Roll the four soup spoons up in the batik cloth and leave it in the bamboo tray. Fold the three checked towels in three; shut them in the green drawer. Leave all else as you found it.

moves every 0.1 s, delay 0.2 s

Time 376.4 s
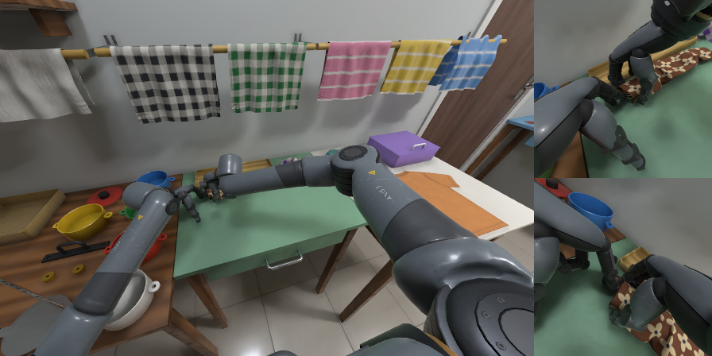C540 R449630381484599494443496582039t517521623i526576625m506578624r487541560e549559326 L438630361537593506511502401096t516511623i529396624m506395625r487460567e410610249 E483540

Rm500498501r500499503 L502500501
L503501501i500499500
Rm500498501r500500502 L504500501
Ri500499500 L504500500
Rr500500501 L504500500
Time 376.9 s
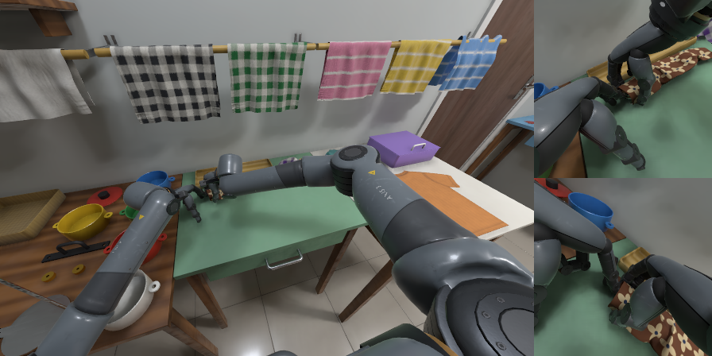C540 R449629381484599494443496582040t517520624i526575625m506578624r487540563e549559326 L438630362537593506511502401096t516511623i529396624m506395625r487460567e410610249 E483540

Rm500498500r500500501 L504501500
L505500501
L504500501
hold
hold
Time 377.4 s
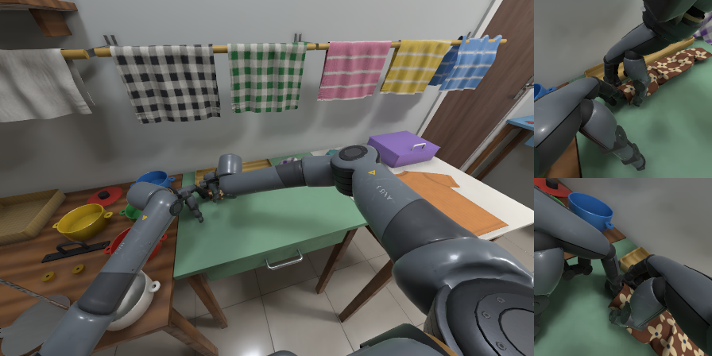C540 R449630381484599494443496582038t517520624i526574625m506576624r487540565e549559326 L440630362537593506512502401096t516511623i529395624m506395625r487460567e411611249 E483540

hold
L497500500
L494499499
Rr500500501 L491498497
L489497496
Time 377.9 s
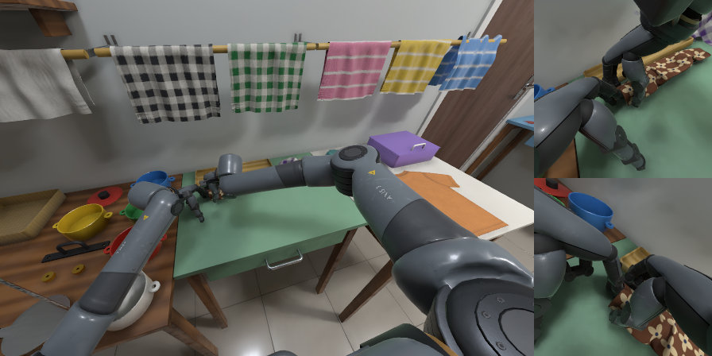C540 R449630381484599494443496582038t517520624i526574625m506576624r487540565e549559326 L441630362537593506511502401096t516511623i529395624m506395625r487460567e411611250 E483540

L488495497500500501500
L488494499500500503500
L490492501499500503500
L491491502499500503500
L492491503500500503500
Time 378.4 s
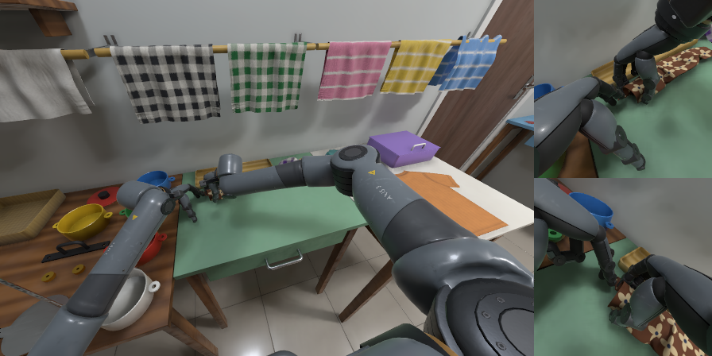C540 R449630381484599494443496582038t517520624i526574625m506576624r487540566e549559326 L435628360535593506511502401096t516511623i529395624m506395625r487460567e408610248 E483540

L493492503500499502500
L495493503500499502500
L498495502
L499498501
hold
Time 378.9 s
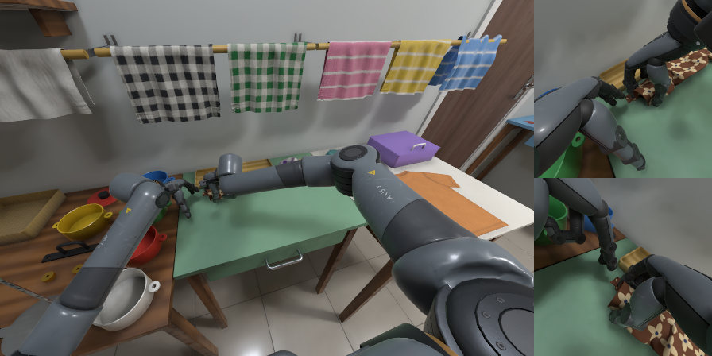C540 R449630381484599494443496582038t517520624i526574625m506576624r487540566e549559326 L431623361531595506512502401096t516511623i529395624m506395625r487460567e406607250 E483540

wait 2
R500503499
R500502499t500499500i500501500m500500501
R500501499t500492500i501507500m500506501r500500501
R500499499t500497500i500502500m500501501
R500499499t500493500i501506500m500507501
R500499499t500491499i501508500m500512500
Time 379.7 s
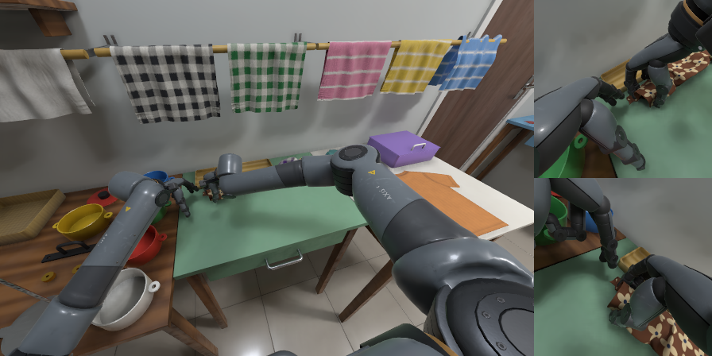C540 R449629381485599494444496582042t517518624i526576625m506576624r487540566e549559326 L430623361530595506512502401096t516511623i529395624m506395625r487460567e406607251 E483540

Ri501508500m500513500
Rm500510500
Rt500498500m500503500
Rm500498500
Rm500496500
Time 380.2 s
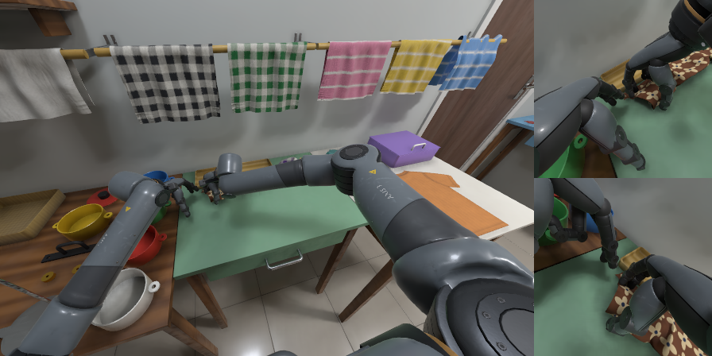C540 R449629381485599493444497582064t517508623i527586625m506591625r487540567e549559326 L430623361530595506512502401096t516511623i529395624m506395625r487460567e406607250 E483540

R500496500t500498500i500502500m500498500
R501489500
R503480501t500495500i500505500m500504500
R506473502
R511471502500501498500t500496500i500504500m500504500
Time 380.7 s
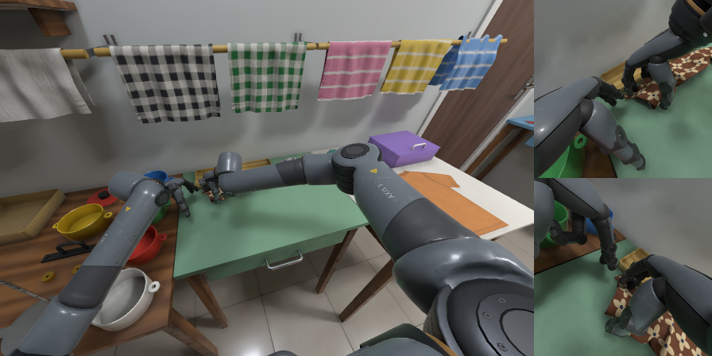C540 R449627380485599493443497582066t517505623i527588625m506589625r487540567e549558326 L431623361530595506512502401096t516511623i529395624m506395625r487460567e406607250 E483540

R519475504502505495500t500497500i500503500m500503500
R525482505502507494500t500496500i500503500m500503500e514481499
R529487504502506494500
R531490504502506494500t500498500i500502500m500502500
R532492505502506494500i500502500
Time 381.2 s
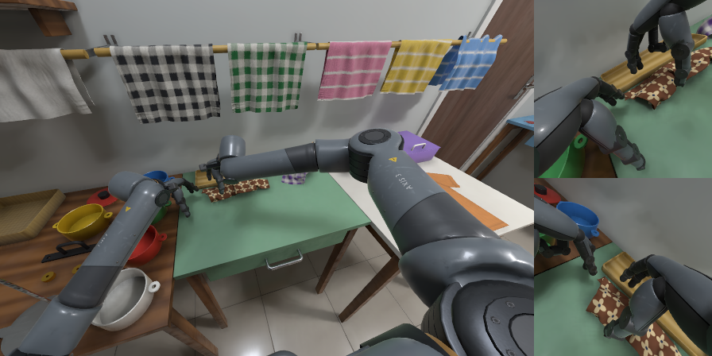C540 R457614382489599496449498586078t517499623i528594625m506594625r487540567e556549326 L430623361530595506512502401096t516511623i529395624m506395625r487460567e406607250 E483540

R532495506502505495500t500498500i500503500m500503500
R532498506501506496500m500502500
R532500507500507497500t500498500m500502500e518494495
R532500508500507498500i500501500e519493494
R531501507500507499500t500498500i500501500m500502500e519497494
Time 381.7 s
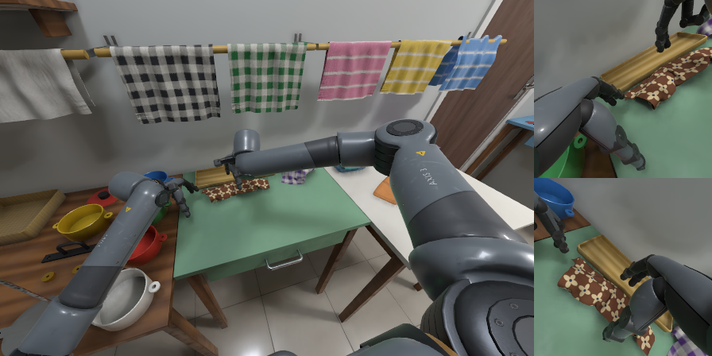C540 R475611385498600500459499591085t516496623i528598625m506598625r487540567e566545324 L431623361530595506512502401096t516511623i529395624m506395625r487460567e406607250 E483540

R528502507500506500500i500501500e518499494
R523502506500505500500i500501500e514500495
R516502504500503500500e508499497
R509502502500502499500 L500500500
R504501501
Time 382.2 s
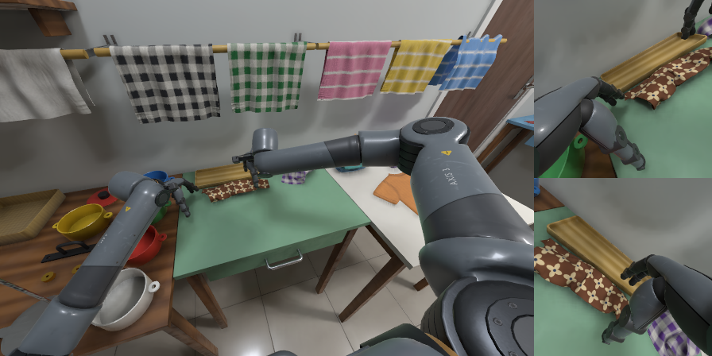C540 R490611388499600501470499595090t516493623i528600625m506600625r487540567e576543321 L430623361530595506512502401096t516511623i529395624m506395625r487460567e406607250 E483540

hold
hold
R501500501500499500500t501502500 L502494503500500502500i500501500
R502501503500497501500t501503500i500497500m500498500 L503488506499499504500i500502501
R503502505500496501500t500504501i500498500 L506482510498498505500t500499500m500501500
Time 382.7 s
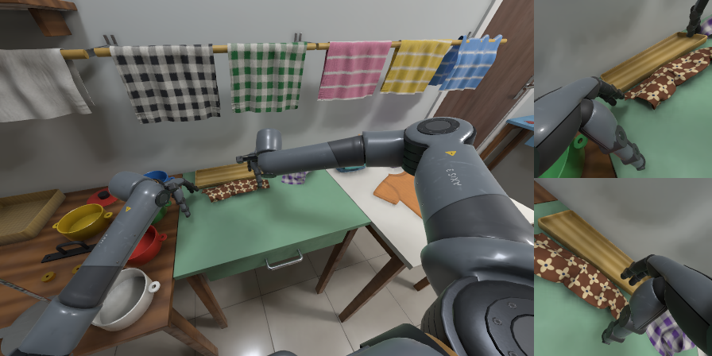C540 R493611389500600501472500596090t516493623i528600625m506600625r487540567e577543320 L431623361530595506512502401096t516511623i529395624m506395625r487460567e406607250 E483540

R504504506500495500500t500508502i500496501m500496500r500500498 L510479513498498507500t500498501i500502501m500503500
R503505507500493500500t500503500i500497500m500496500r500499500 L515482516498498509500t500496501i500503501
R502505508500493500500t500502500i500499500m500499500r500499500 L519489518498498509500t500497501i500503500m500502500
R501504508501494500500t500497499m500498500r500500501 L522496518499498508500t500496501i501500500
R500503507501495500500t500499500i500499500m500500499 L523500517499498507500t500493501i500501500m500502500r500500498
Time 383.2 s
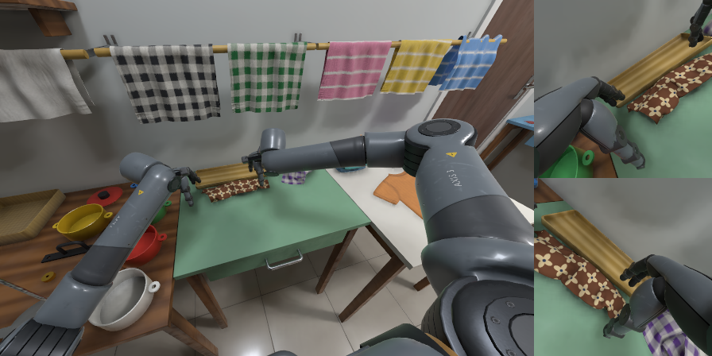C540 R495613392500600500463500593078t517501625i528596625m506596625r487540566e578543320 L434614367519598504515501401095t517509623i529398625m506398625r487460567e408601261 E483540

R499503507500496501500t500503500m500498500r500501500 L525501516499498506500t500500499i500501500m500501500r500501500e515489520
R499503506500497501500t500500499i500500499m500498500 L526501516500498505500t500499500i500504500m500504500r500500499
R500505505501496500500t500500499i500499500m500499501 L525503515499498506500t500501499i500500499m500502500r500500501
R500507504501496500500t500503500i500498500m500496500 L525505513499498506500t500497500i500499500
R500511502500497501500t500502500i500497500m500498500 L522511509500498505500t500491501i500502501m500504500r500500499
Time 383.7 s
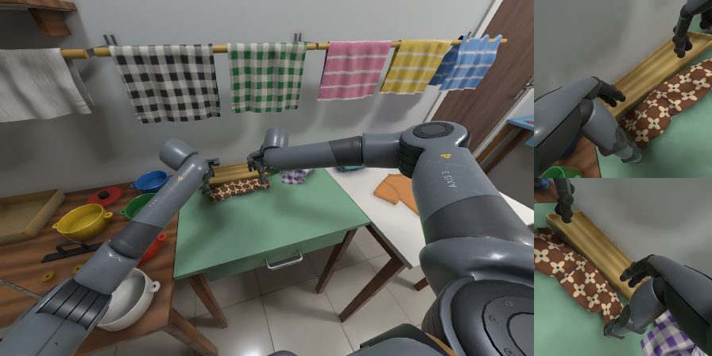C540 R495615396499600501455499589076t517501624i528594625m506594624r487541566e576545321 L447614377507600501518500402087t517504624i528402625m506400625r487460566e417595273 E483540

R500515501t500506501i500498500m500498500 L517519506t500501500i500502500m500501500r500500501
R499518500t499500500i500499500m500501500 L509522503r500500501
R499519500t500499500 L503522501m500499500r500500501
R499516499 L501518500
R500511499 L500511499
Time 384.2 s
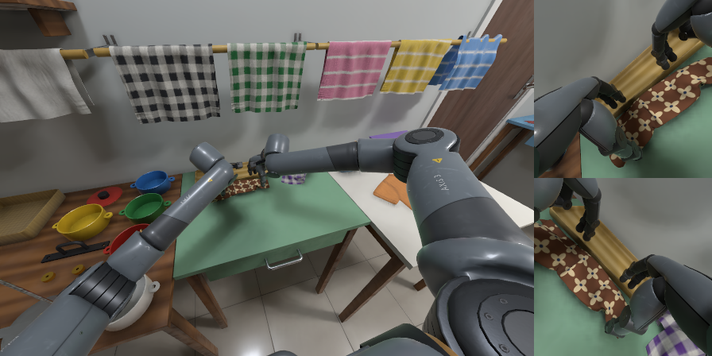C540 R495622397499600501451498587070t517504624i528592625m506591625r487541566e575549321 L457621381500600500521500402082t517502624i528404625m506403625r487460567e425593277 E483540

L500505499
R500501500
hold
hold
R500500500
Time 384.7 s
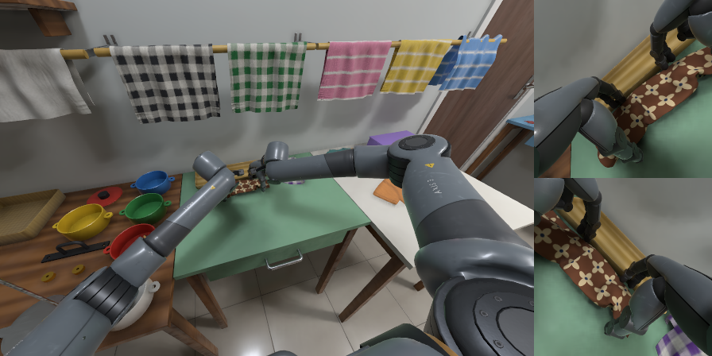C540 R495627397499600501451498587072t517503624i528592625m506592625r487541566e575551322 L457627381500600501521501402084t517503624i528403625m506403625r487460567e426595276 E483540

hold
R500501500
R500502499 L500501499
R501503497m500499500 L500502498
R502504496 L501503498
R501504496m500499500e501498499 L501503498
R501505497m500501500 L501504498
R500505498i500499500m500501500 L500505499
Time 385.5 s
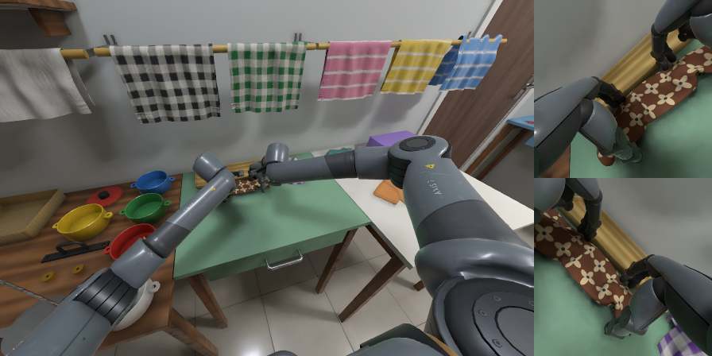C540 R495628396499600502451498587072t517503624i528592625m506591625r487541566e575552321 L457628381500600501521500402084t517503624i528403625m506403625r487460567e425596276 E483540

R500506499 L500506500
R500505500 L500506500
R500505500 L500505501
R500506500 L499504501
R500506500 L499503501
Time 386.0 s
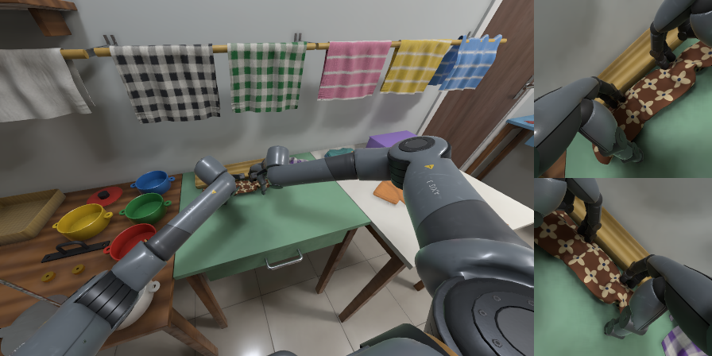C540 R495630395498600502451497587072t517503624i528591625m506591625r487541566e575552322 L457630380500600501521500402084t517503624i528403625m506403625r487460567e426597275 E483540

hold
hold
hold
hold
hold
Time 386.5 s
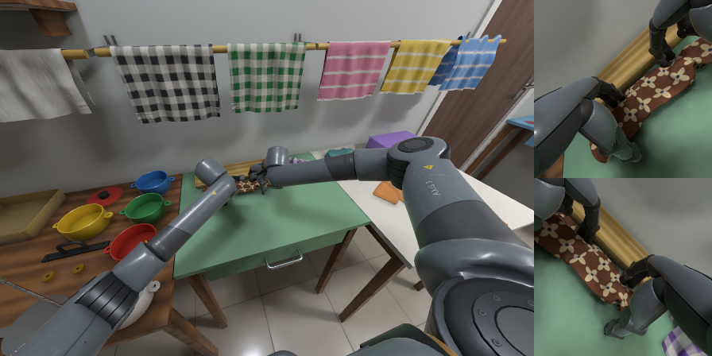C540 R495630396498600502451497587073t517502624i528591625m506591625r487541566e575553322 L457631381500600501521501402084t517503624i528403625m506403625r487460567e426597275 E483540

L499502501
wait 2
Rt500501500i500498500m500499500 L500501501t500499500i500502500m500502500
R500505500t500502500 Li500501500m500501500
R500504500t500507500i500496500m500497500r500500499 Lt500494501i500503501m500503500r500500498
Rt500512501i500494501m500494500r500500497 L500501501t500498500i500503500m500503500r500500499
R501503500t501514500i499492500m500493499 Lt500497500i500502500m500502500
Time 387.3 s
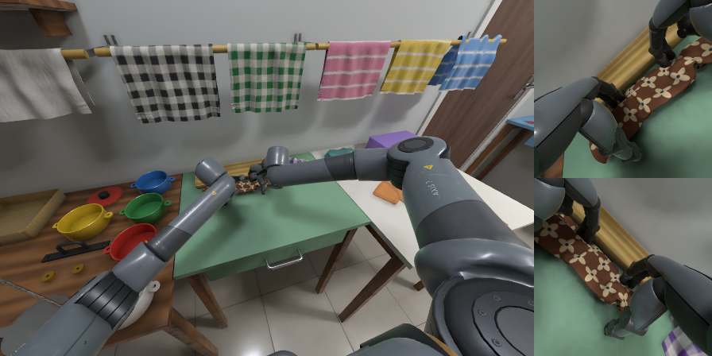C540 R495630396498600502451497587071t517502624i528590624m506590625r487541566e575553322 L457631381500600501521501402082t517502624i528404625m506403624r487460567e426597275 E483540

R501503500t500499500i500499500m500501500r500500502 Lt500502499i500499499m500501500r500500501
R501503500t500497499i500499500m500501500 Lt500500499i500501500m500502500
Rt500495499 Lt500495500i500504500m500505500r500500499
R500502500t500497499m500499500 L499501501t500497500m500504500r500499500
Rt500499500 Lt500495500r500500499
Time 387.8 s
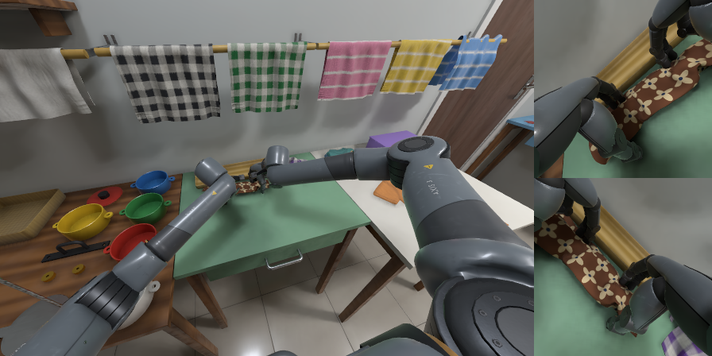C540 R495630396498600502451498587061t517509624i527586625m506587624r487541567e575552322 L457631381500600501521501402077t517500623i528406625m506406624r487460567e426597275 E483540

Rt500503500i500498500m500498500 Lt500499500r500500501
Rt500504500i500499500m500499500
Rt500508500i500497500m500497500r500500498 Lt500495500i500504500m500503500r500500499
Rt500501500i500499500m500499500r500499500 Lt500498500m500504500r500500501
Ri500498500m500498500 Lt500496500m500502500r500501500
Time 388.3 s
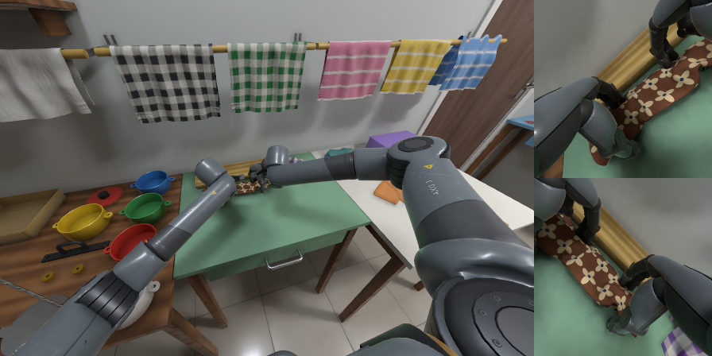C540 R495630396498600502451498587059t517510623i527585625m506585624r487541567e575552322 L457632381500600501521501402070t517495624i528409625m506409624r487460567e426597275 E483540

Ri500497500m500499500r500500501 L500502500t500501500r500500501
Lt500498500i500502500m500501500
Lt500494500i500504500m500504500r500499498
Rt500502500i500497500m500498500 Lt500491500i500506500m500505500r500500497
Ri500498500m500499500 Lt500487499i499508500m500507500r500500497
Rt500507500i500496500m500497500r500500498 Lt501488499i499508500m500507500r500500497
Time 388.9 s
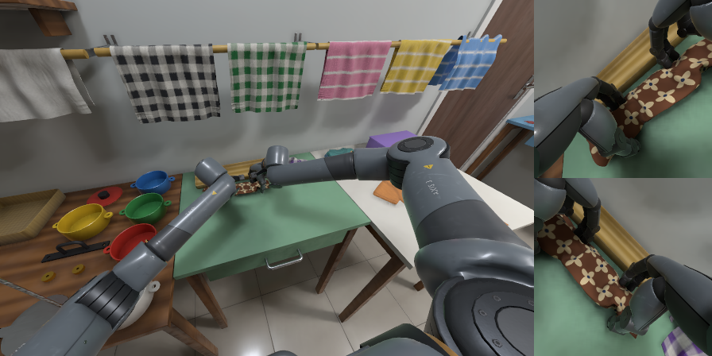C540 R495630396498600502451498587057t517511623i527584625m506583624r487540567e575552322 L457632381500600501521501402062t517491624i527413624m506413624r487460566e426597275 E483540

Rt500512499i500494500m500495499r500500497 L500501501t500493499m500506500r500500497
Rt501513499i499492500m500493499r500500497 Li500505500m500504500
Rt501511499i499492500m500493499r500500497 L499502500t500501500
R501502501i499493500r500500497 Lt500505501i500501500m500500501r500500503
Rt500501500m500497500r500500497 Lt500508501i500499500m500498501r500500505
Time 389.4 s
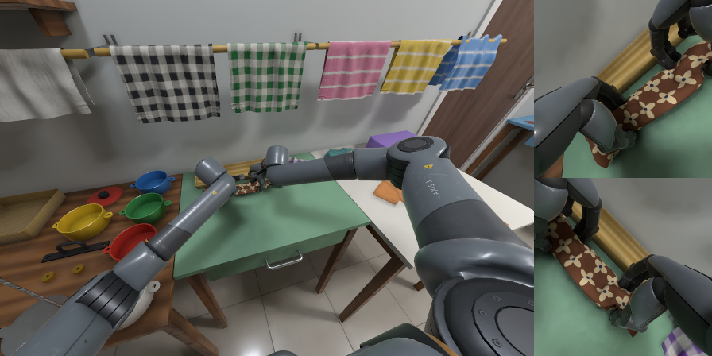C540 R495630396498600502451498587040t517522623i527580625m506578624r487540564e575552322 L457632381500600501521501402039t517477623i526421624m506422624r487460562e426597275 E483540

Rr500500497
Rt499498501i500497500 Lt500505500
Rt499498501m500499501r500501499 Lt500499500i500501500m500501500
Rt499498501i500498500m500500501r500501501 L499502501499500500500t500496500
Rt500496501i500499500m500501501r500500504 Lt500491499i500504500m500503499r500500499
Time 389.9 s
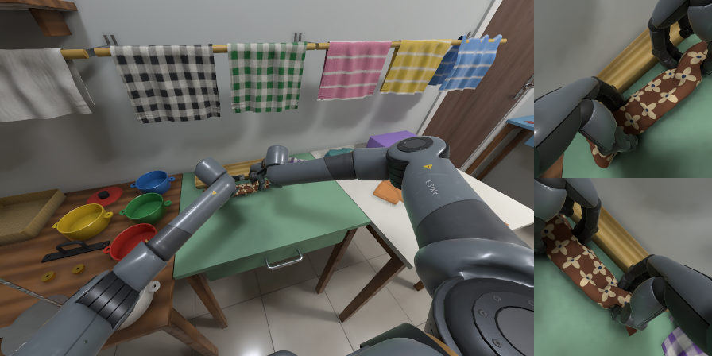C540 R495630396498600502451498587031t518526623i526575625m506573624r487540560e575552322 L457632381500600501521501402048t517485624i527421624m506421624r487460566e426597275 E483540

Rt500494500i500501500m500502500r500499506 Lt500487498i500506499m500505499r500500497
Rm500502500r500499505 L499501500t501488498i499506499m500506499
Rt500495500r500500503 Lt500494499i500505500r500500497
R501501500t499500500i500498500m500498500 Lt500497500i500503500m500504500r500500497
Rt500504500m500498500 L500502501t500495500i500504500m500504500r500500497
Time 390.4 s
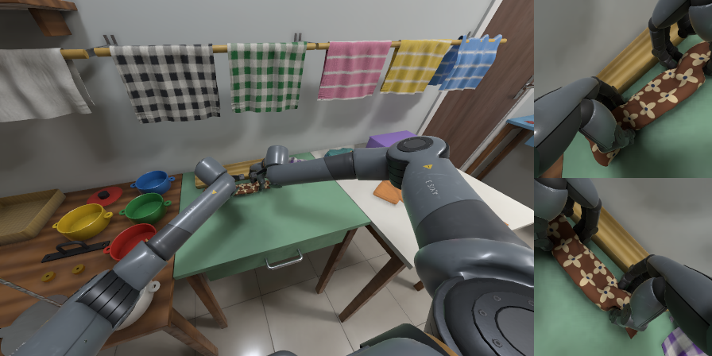C540 R495630396498600502451498587038t517520623i526576625m506574624r487540565e575552322 L457632381500600501520500402031t517473622i526425624m506426623r487460564e426597275 E483540

R500502501t501510499i500496499m500496499r500500498 Lt500496500r500500497
Rt501514498i499493499m500495499r500500497 Lt500499500r500500497
Rt501510498m500495499r500500497 Lr500499498
Rt500504500r500500497 Lt500502500
Rt500499500r500500497 Lt500502501i500500501m500500501r500499501
